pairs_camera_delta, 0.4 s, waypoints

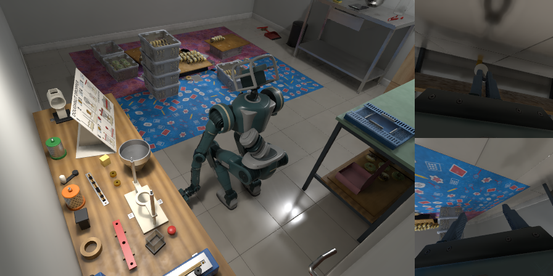R 107 -215 2372, -77 30 57, -28 64 -71, 80. L -251 488 1917, -78 62 -10, 55 61 -57, 9. Base. Camera 1790, 8 -73 -68

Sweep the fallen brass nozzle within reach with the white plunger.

L: position x=+0 y=-1 z=-1 rotation rx=-0.3 ry=-0.2 rz=+0.2 grip=-9 | base forward=+0 left=+3 turn_left=+0.0
